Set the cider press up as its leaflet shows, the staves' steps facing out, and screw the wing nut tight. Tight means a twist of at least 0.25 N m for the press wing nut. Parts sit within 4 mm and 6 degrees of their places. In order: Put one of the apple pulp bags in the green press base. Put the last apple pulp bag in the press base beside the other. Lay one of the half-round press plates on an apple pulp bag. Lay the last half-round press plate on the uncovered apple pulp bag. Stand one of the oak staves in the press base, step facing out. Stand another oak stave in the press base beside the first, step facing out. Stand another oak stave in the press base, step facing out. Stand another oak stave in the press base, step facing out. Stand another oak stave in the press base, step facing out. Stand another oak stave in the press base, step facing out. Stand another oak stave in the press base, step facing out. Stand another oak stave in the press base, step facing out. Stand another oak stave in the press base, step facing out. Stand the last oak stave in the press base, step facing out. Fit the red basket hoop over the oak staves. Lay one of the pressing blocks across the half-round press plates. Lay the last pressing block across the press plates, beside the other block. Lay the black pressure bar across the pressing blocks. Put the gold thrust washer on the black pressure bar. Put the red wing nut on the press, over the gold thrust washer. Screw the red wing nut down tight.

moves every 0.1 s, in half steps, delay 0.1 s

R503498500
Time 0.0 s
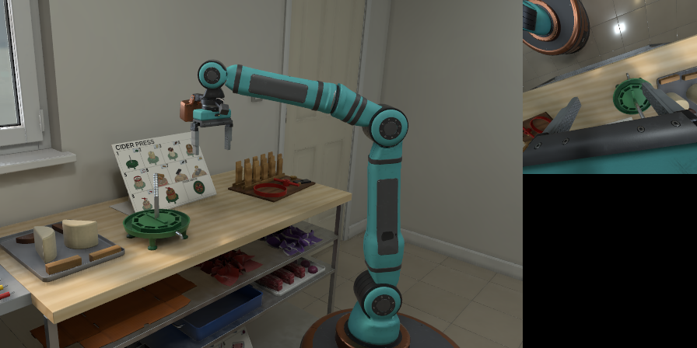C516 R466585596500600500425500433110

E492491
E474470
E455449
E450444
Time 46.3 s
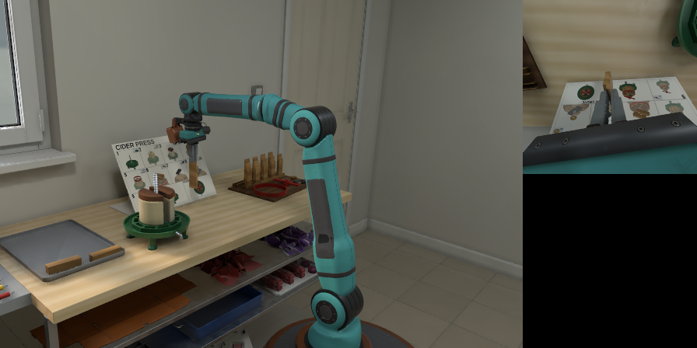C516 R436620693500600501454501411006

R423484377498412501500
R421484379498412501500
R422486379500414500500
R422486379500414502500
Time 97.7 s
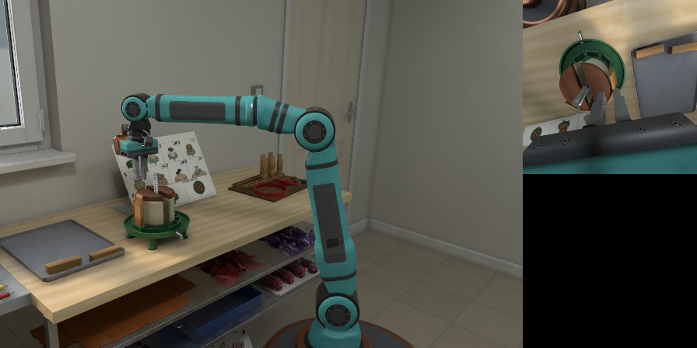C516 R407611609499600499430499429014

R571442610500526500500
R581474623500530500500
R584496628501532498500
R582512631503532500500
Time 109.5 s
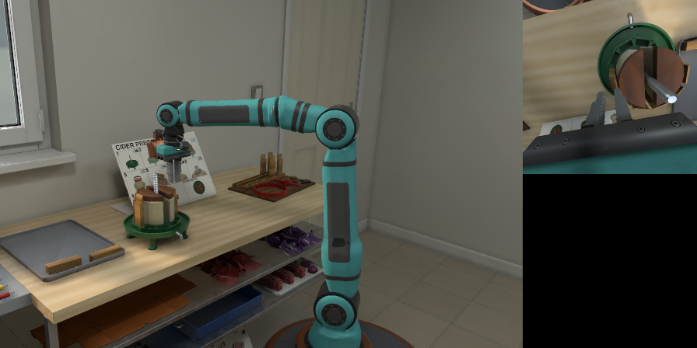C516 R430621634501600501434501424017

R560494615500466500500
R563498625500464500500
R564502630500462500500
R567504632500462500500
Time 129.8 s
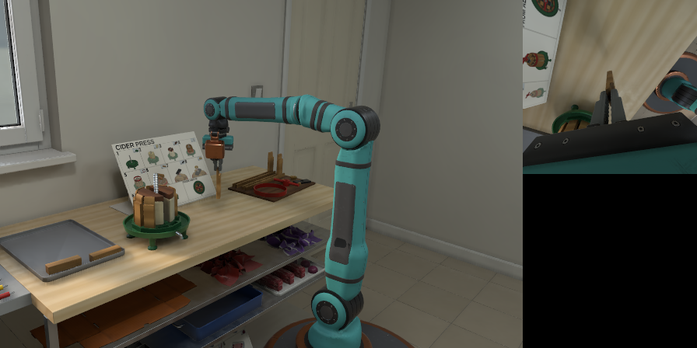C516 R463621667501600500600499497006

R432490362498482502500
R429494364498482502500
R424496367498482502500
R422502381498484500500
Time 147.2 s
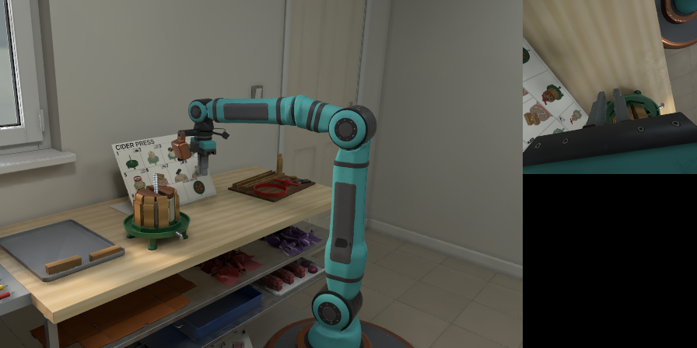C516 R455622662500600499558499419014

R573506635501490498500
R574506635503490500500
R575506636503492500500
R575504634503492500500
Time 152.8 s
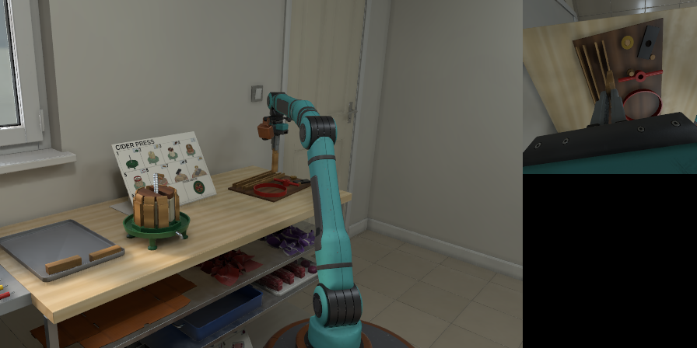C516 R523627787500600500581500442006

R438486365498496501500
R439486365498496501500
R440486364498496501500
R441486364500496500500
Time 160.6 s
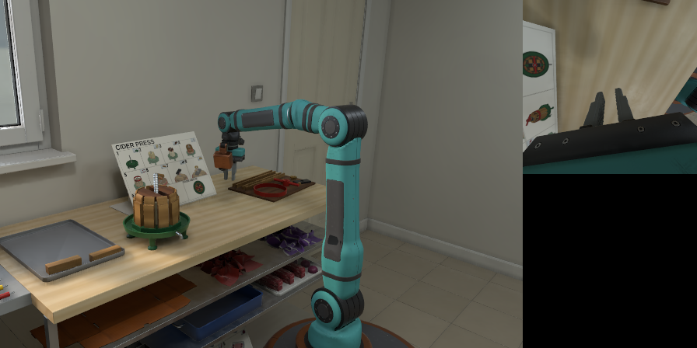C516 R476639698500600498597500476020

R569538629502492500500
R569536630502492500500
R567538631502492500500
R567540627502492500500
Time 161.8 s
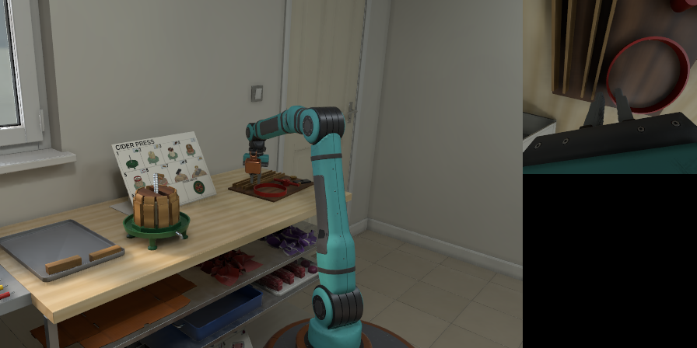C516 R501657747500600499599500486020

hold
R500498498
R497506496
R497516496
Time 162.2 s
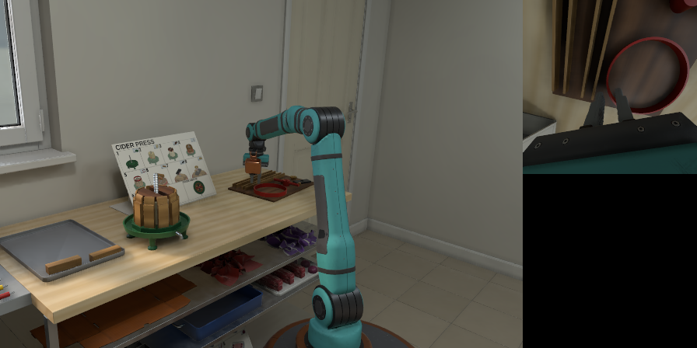C516 R501657747500600500599500486020

R496524499
R498526498
R498526498
R500520498
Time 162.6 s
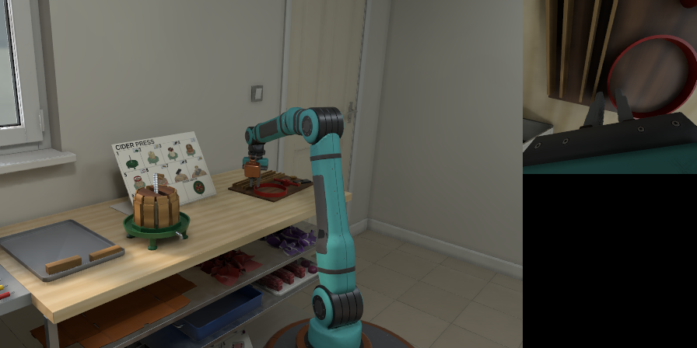C516 R501662747500600499599500486020

R500512498
R500504498500500500480
hold
hold
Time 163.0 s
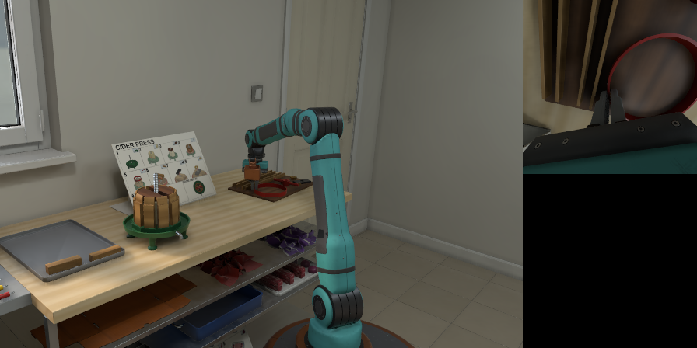C516 R501664747500600499599500486003

hold
R500494498
R500484498
R499470494
R492456483500506500500
R479448469500512500500
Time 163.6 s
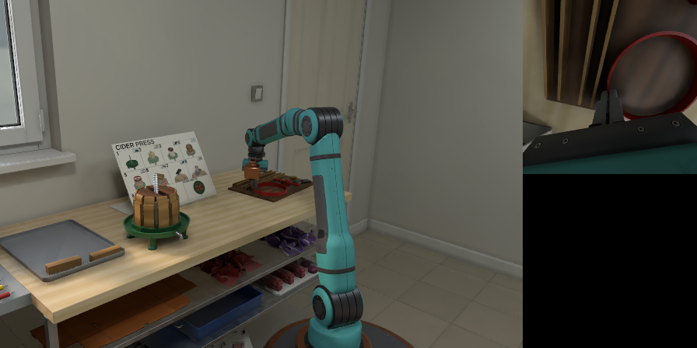C516 R500662747500600499599500486002

R459440444502520500500
R444432423502528502500
R433426404500534502500
R427424397501538502500
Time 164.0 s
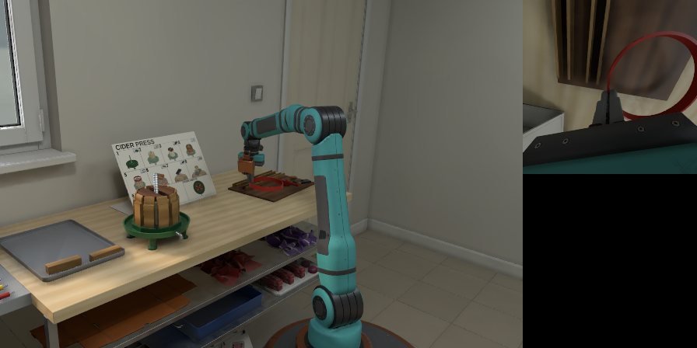C516 R494652739499600500597501475002

R423426393501538502500
R420428392501540504500
R422428391500540504500
R421428391500540504500
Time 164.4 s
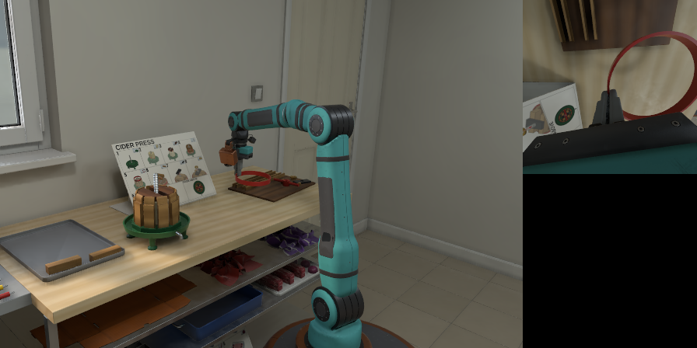C516 R480639720498600502587503451002

R422428391501540502500
R420428390501540502500
R421430392501540502500
R422428392501540504500
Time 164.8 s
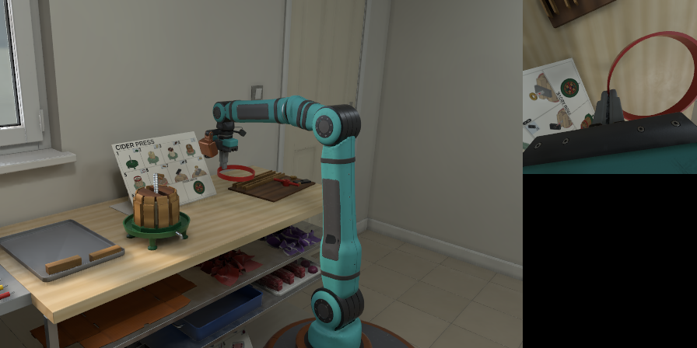C516 R466627700497600504572505430002

R422430392502540504500
R423428391500540503500
R422428391502540501500
R423428391502540501500
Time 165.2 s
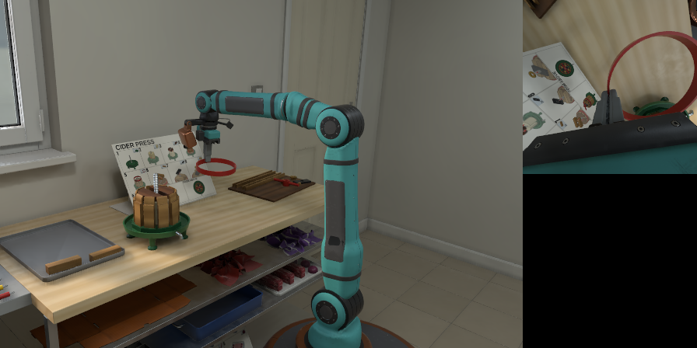C516 R451614681496600507551508414002

R421430390502540501500
R421436390501542503500
R419448388501542503500
R420464386502542501500
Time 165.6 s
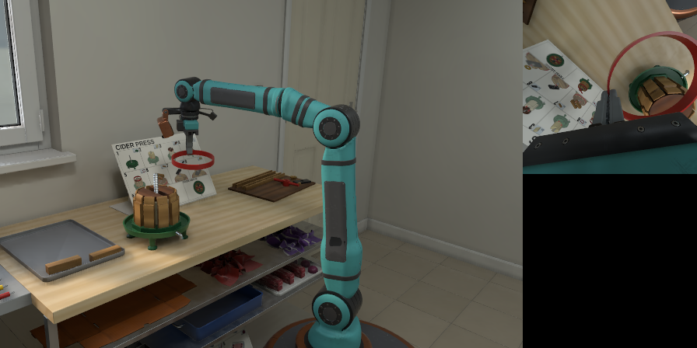C516 R437602661498600510527510404002

R426496395502540500500
R436530408502534500500
R454566435500524500500
R471584458498516500500
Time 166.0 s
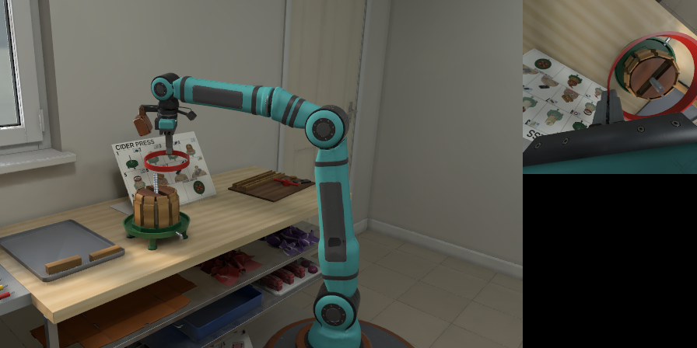C516 R423600642500599512502512401002

R486576478498508502500
R496556490
R502528496
hold
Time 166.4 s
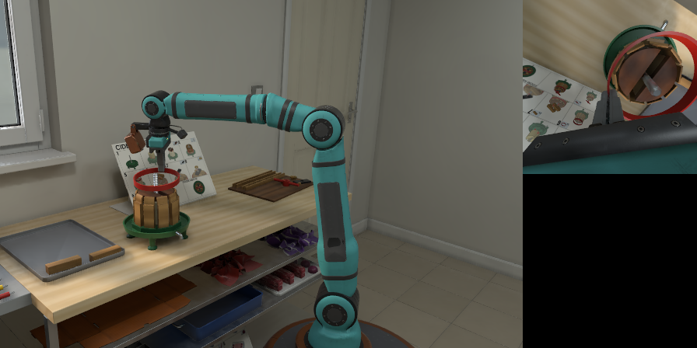C516 R418614636501599512494512401002

R502500500
hold
hold
R500502500498500500500
R498506500
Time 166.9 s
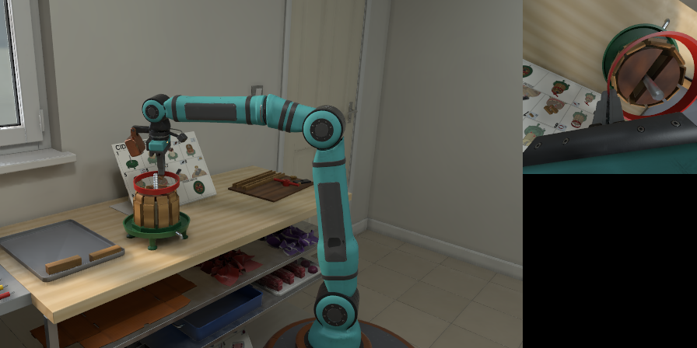C516 R418616636500599512495512401002

R498512500
R500516500
R502518500
R502518500
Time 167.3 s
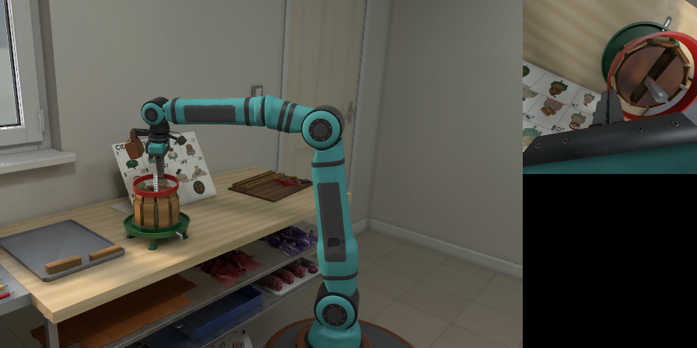C516 R418620636501599512495512401002

R502518500498500502500
R502518500
R504516500
R504512500
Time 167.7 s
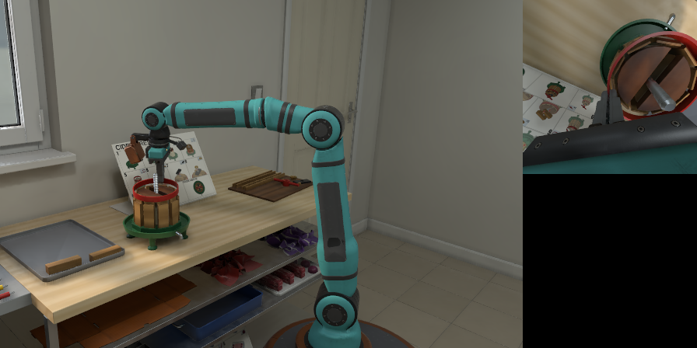C516 R418623636500599511494511401002

hold
R502502498500500500512
R502498498
hold
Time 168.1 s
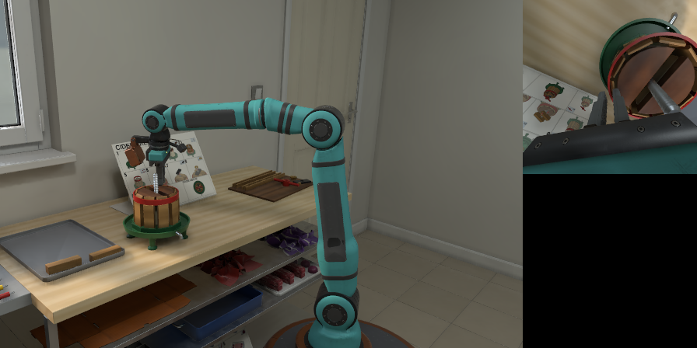C516 R418625636500599512494512401014

hold
R502496500
R502486500
R504476500
R504478500
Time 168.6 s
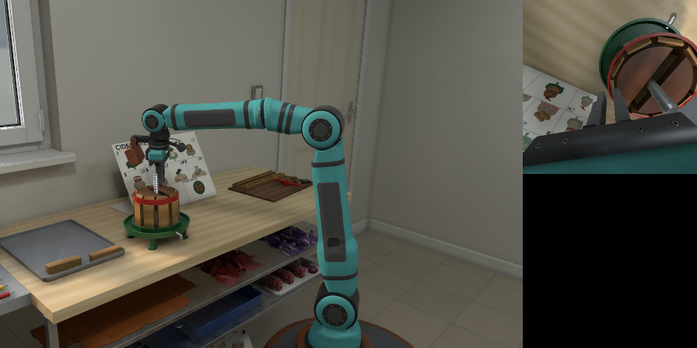C516 R417624636500599511494511401014

hold
hold
hold
R500482500
R496466496500498500531
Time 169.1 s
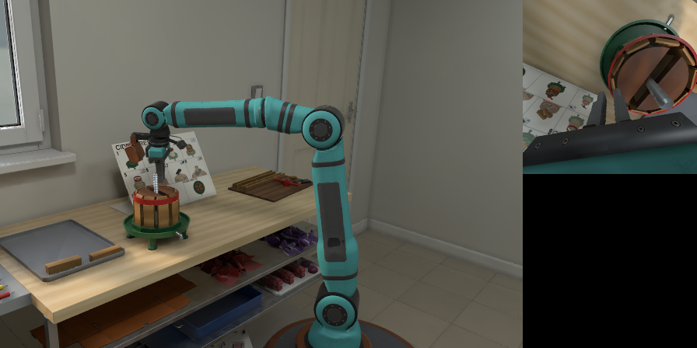C516 R418622636500599511494511401014

R477452487500494500500
R457454476498488500500
R426474461498480500500
R403500450496476500500
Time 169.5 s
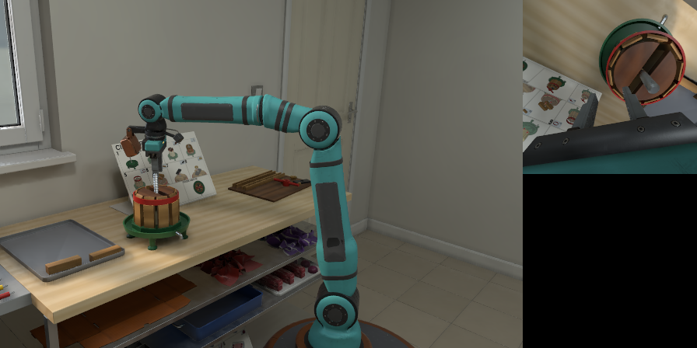C516 R414615634500599511498511401045

R389526439496472500500
R387542436494470500500
R392552429494468499500
R400556422496468499500
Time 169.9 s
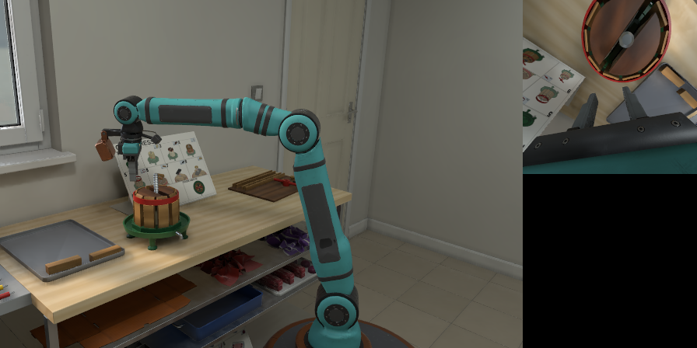C516 R394619624499600509515509401045

R410560412496468501500
R420560401496468501500
R437560392494468500500
R449560383494468498500
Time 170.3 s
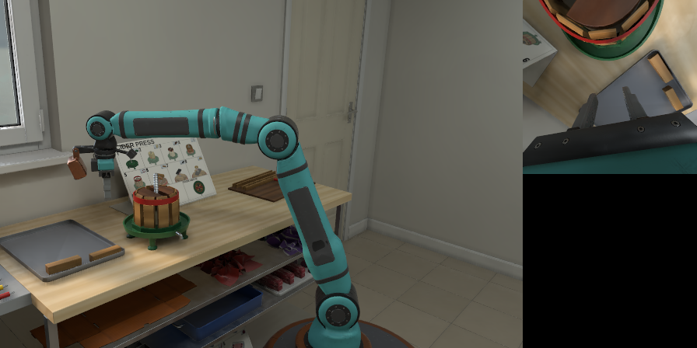C516 R377630609498600506535506406045

R466558377494468498500
R478556371496470498500
R487556371496470500500
R489556373496472500500
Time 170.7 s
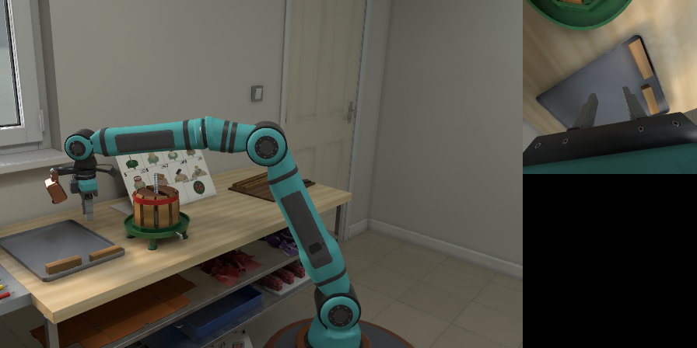C516 R369641587499600503553503415045

R492554385494474498500
R494552402496478499500
R498542433496484499500
R500532460
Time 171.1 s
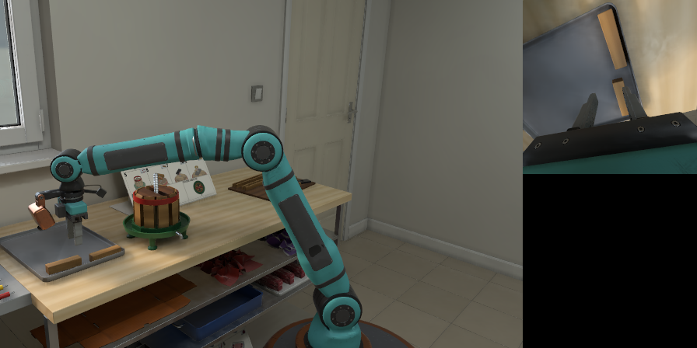C516 R366652565500600501566501425045

R502516483
R501506493500500500500
R503498497
hold
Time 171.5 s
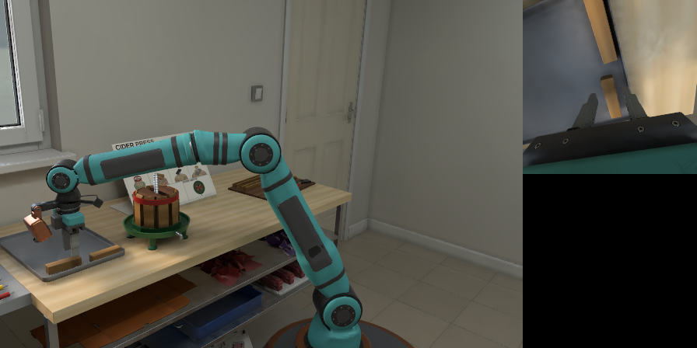C516 R366656560500600500569500428045

hold
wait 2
R501506501
R500516503
R499526501
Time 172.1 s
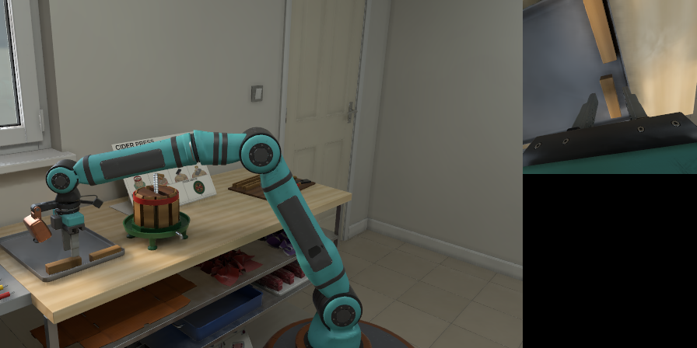C516 R366657560500600500569500428045

R500530500
R501530499
R503526500
hold
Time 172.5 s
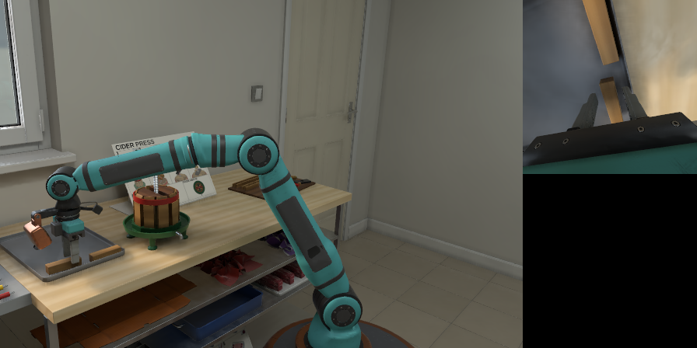C516 R366662560500600500569500428045

R503504500500500500460
R503498500500500500460
R503498500500500500469
hold
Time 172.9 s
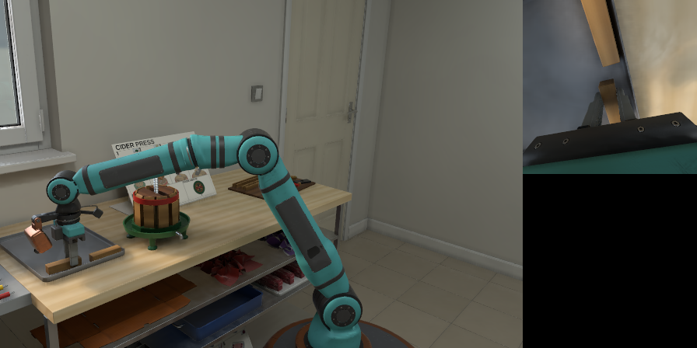C516 R366665560500600500569500428024

R503494500
R503480500
R503458503
R507426510
R515400522
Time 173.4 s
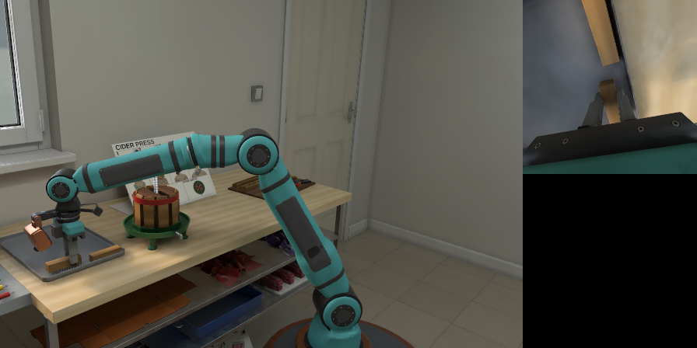C516 R366660560500600500569500428024

R531382546500498500500
R544378570
R557388591500498500500
R562402602500498500500
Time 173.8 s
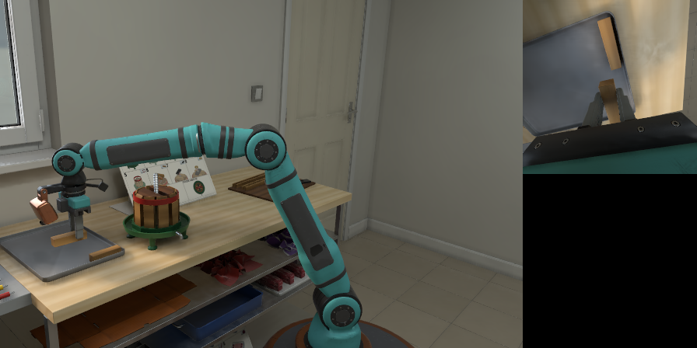C516 R370643567500600500570500428024

R569418612
R573426617500498500500
R576434620
R575438623503498500500
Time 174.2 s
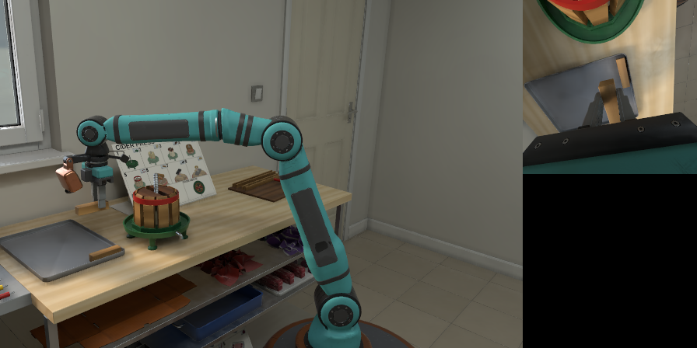C516 R382627587500600499571499429024

R578442623503498500500
R580448623501496499500
R588456621
R592470614
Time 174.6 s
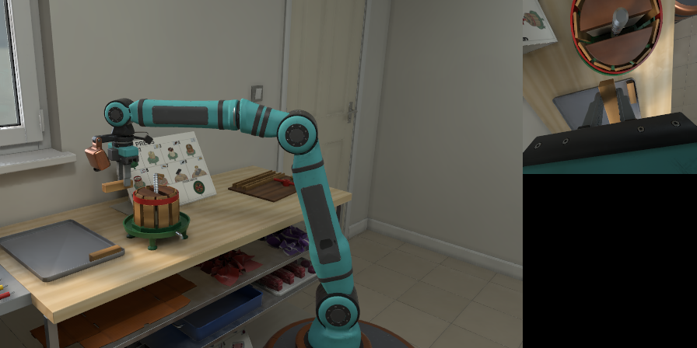C516 R396617610499600499572500430024

R589496589503498500500
R579522560
R559536527
R538536505
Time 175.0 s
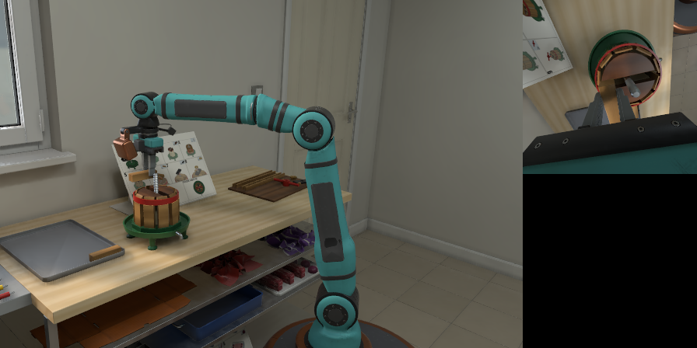C516 R411615627500600500573500431024

R520522498500500500500
hold
hold
hold
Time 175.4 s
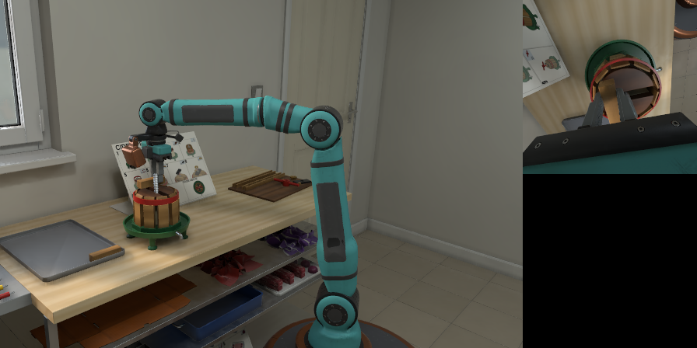C516 R416620627500600500573500431024

R503506497
R504512496
R504516496
R503514497
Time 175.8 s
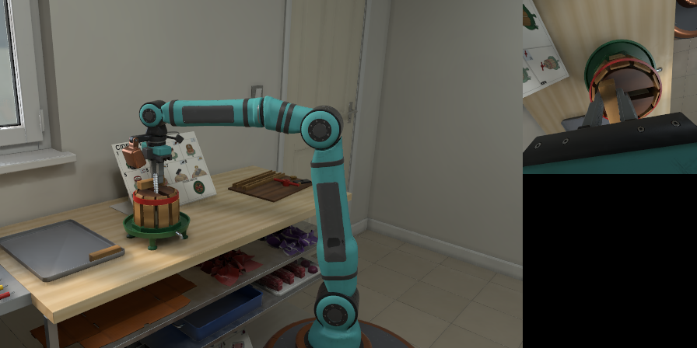C516 R416621627500600500573500431024

hold
hold
R503500500
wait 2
R503500500500502500510
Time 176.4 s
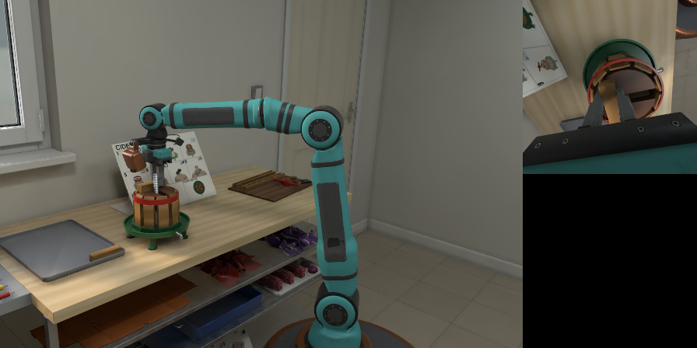C516 R416623627500600500573500431024

R503500500500502500508
hold
hold
R503488500
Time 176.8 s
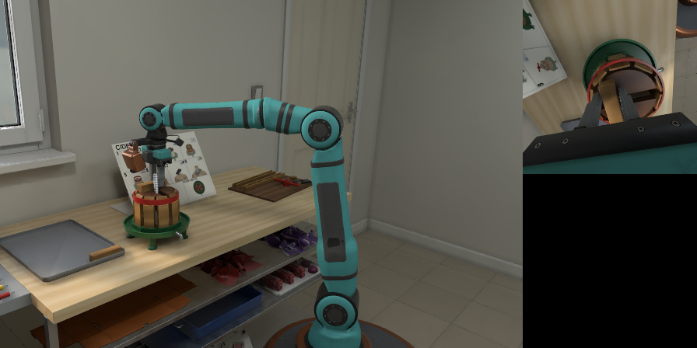C516 R416624627500600500572500431032

R503474500
R503458500
R503448500
R501442499500500500509
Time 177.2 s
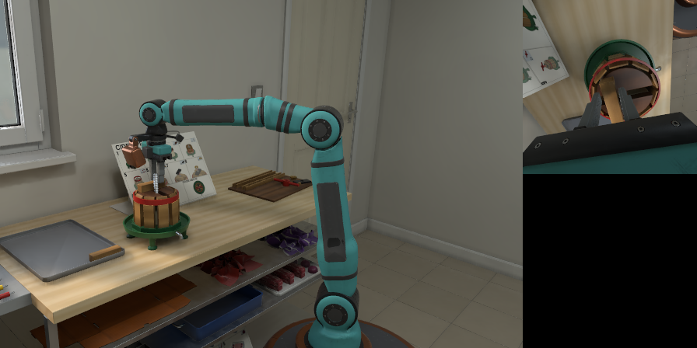C516 R416619627500600500572500431032

R499440496
R489440488
R478444477
R458464462500498500500
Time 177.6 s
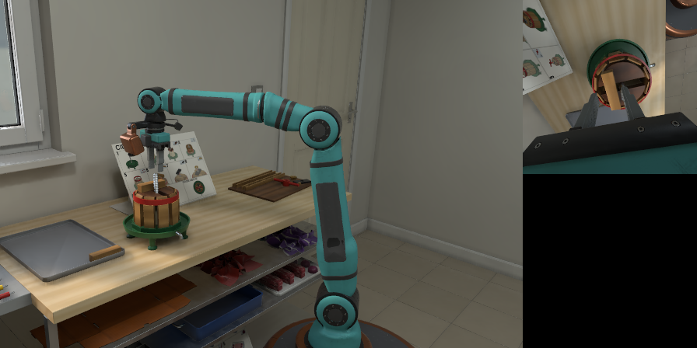C516 R415608626500600500572500431041

R439500445
R427540432
R420572421
R426586416
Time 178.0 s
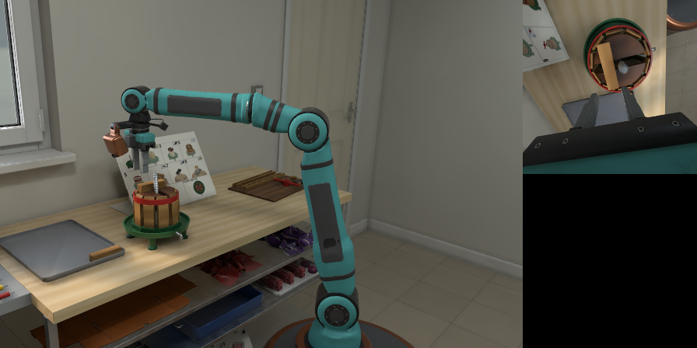C516 R403610616500600500573500431041

R432594410
R442596404
R450596398
R462596393
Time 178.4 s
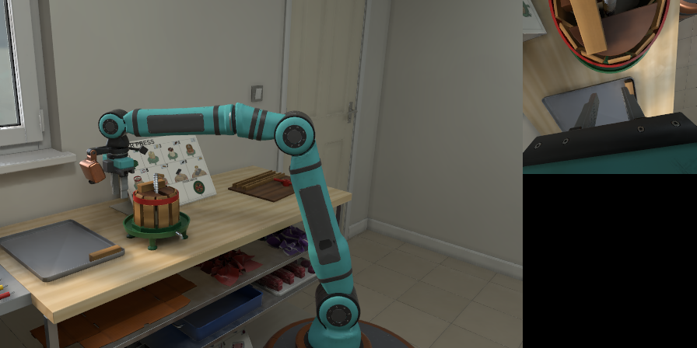C516 R390628599501600500573500431041

R470596390499498501500
R477592395
R482588405
R486574426
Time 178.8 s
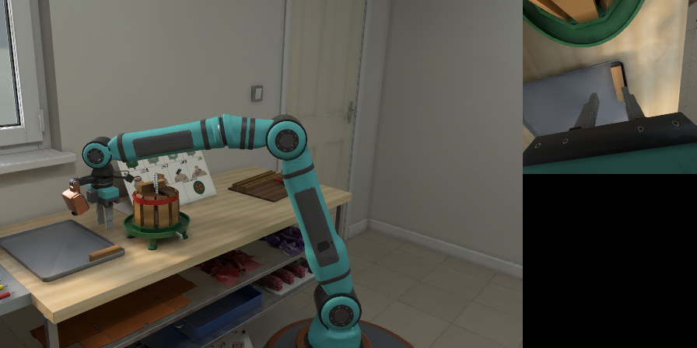C516 R384646579501600500573500432041

R492558450
R497534476
hold
R503502497
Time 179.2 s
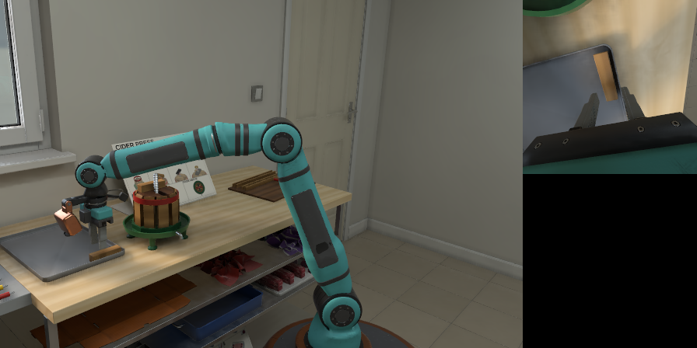C516 R382656571500600500573500432041

hold
hold
hold
R501510501
R499524501
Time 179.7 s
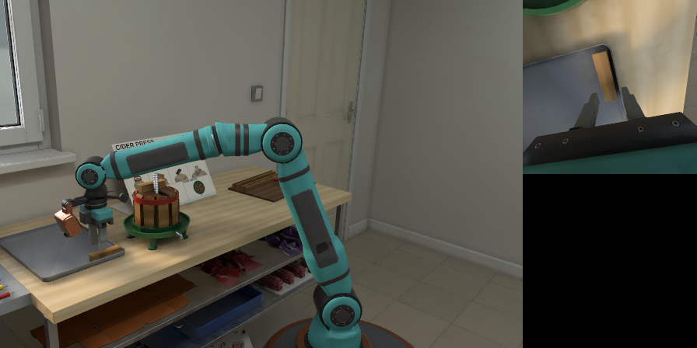C516 R382656571500600500573500432041

R500534500
R500532500
R503520500
R503508500500500500460
